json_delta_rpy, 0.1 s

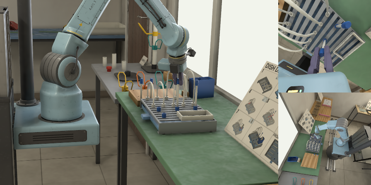R 519 52 134, 20 22 -95, 75 -66 0, 11. Base. Camera -33 -1624 538, 22 94 -25, 98 -22 2

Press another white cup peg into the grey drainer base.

{"arm": {"position": {"x": -0.5, "y": -0.2, "z": -5.1}, "grip": 0.00}}
